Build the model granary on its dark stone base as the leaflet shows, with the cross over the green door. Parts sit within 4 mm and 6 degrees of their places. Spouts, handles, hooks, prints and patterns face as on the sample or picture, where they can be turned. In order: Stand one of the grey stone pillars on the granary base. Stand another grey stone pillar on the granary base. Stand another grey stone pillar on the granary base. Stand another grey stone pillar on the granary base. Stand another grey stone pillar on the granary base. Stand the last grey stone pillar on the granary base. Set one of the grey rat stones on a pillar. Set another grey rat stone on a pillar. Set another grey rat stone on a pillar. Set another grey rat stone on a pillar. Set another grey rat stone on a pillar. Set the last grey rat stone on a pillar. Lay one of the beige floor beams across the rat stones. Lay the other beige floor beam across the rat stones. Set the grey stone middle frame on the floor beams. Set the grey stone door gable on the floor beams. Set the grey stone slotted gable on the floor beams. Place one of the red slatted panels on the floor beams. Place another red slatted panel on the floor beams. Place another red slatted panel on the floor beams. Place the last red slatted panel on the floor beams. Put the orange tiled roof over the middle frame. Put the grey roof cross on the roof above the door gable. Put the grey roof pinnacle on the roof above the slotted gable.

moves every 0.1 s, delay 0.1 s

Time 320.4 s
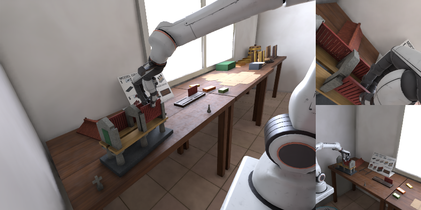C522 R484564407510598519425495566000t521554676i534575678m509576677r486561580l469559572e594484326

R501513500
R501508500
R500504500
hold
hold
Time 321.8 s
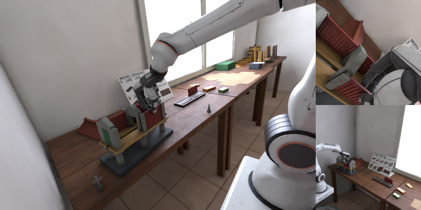C522 R484570407510598519425495566006t521551676i534578678m509579677r486561580l469559572e593484326

R500483500t500496500m500506500r500499507l500499506
R501482500r500499504l500499504
R501489500t500501500r500500503
Rl501500502
R500500500r500500503l501500502
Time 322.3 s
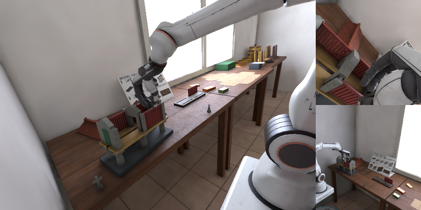C522 R484563407509598519425495566021t521545676i534588678m509587678r486558588l469556579e594485326

Rr500500503l501500502
R501498500r500500503l500500502
R503488502l500500503
R506477506499500501500r500499502
R516473517497501502500
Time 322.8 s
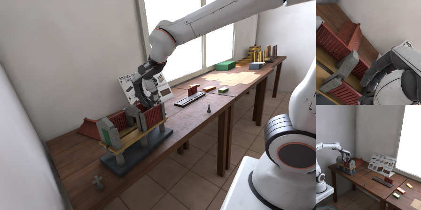C522 R484561407510598519425495566021t521545676i534588678m509587678r486558592l469556583e595485325

R528477528495501502500l501499501
R535486535494501502500
R538496538494501503500
R538507539495501503500
R536515537495501502500
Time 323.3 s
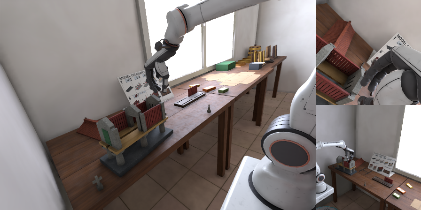C522 R499552422505599509426498567021t521545676i534588678m509587678r486557594l470555585e592485320

R529528529495501502500
R522538522496501502500
R513539513498501501500
R505530505499501500500
R501517500
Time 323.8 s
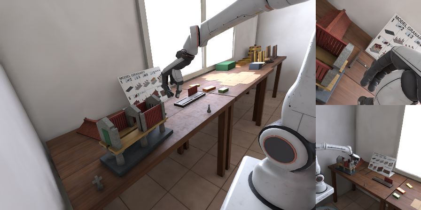C522 R513567436500600500427500568021t521545676i534588678m509587678r486557594l470555585e584484325

hold
hold
hold
hold
hold
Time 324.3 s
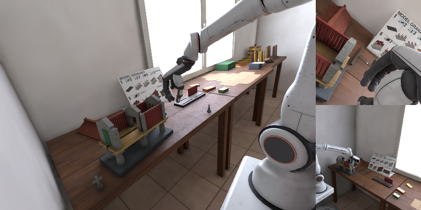C522 R513571436500600499428501569021t521545676i534588678m509587678r486557594l470555585e584483326

R500500499
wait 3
B502498500
B509492500
B518483500
B527475500
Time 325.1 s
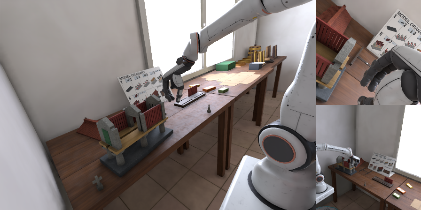C522 R513571437500600500428500569021t521545676i534588678m509587678r486557594l470555585e584483328

B534468500
B539463501
B543459501
B546457500
B546458500
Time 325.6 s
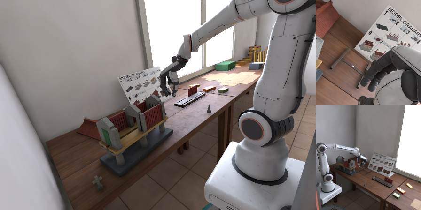C522 R509571463500600500427500569021t521545676i534588678m509587678r486557594l470555585e581483354

B544460501
B538464501
B532470500
B526476500
B517484500
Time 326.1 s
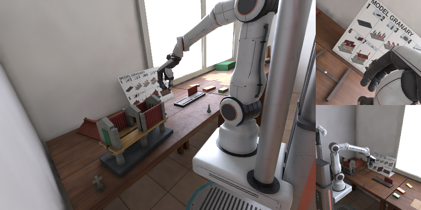C522 R506572494500600499427501569021t521545676i534588678m509587678r486557594l470555585e577483385

B507493500
hold
hold
hold
hold
